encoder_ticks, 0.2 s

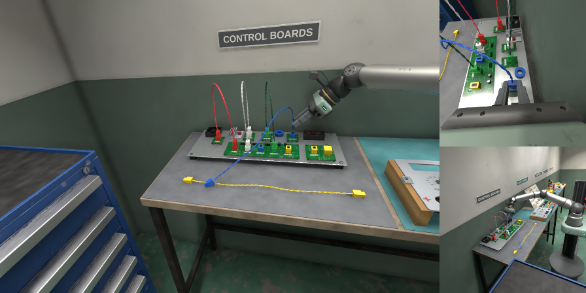R joints 112 77 81 73 141 -54 -55, 341 -620 86, 71 1 -70, 1 -100 0, 17. Torso joints 432. Base. Camera 384 162 438, 27 -83 -49, -96 -25 -10
3323,2919,2966,2876,3656,1434,1427,17,432,0,0,2048

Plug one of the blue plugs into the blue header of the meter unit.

3323,2920,2965,2876,3656,1434,1426,0,432,0,0,2048
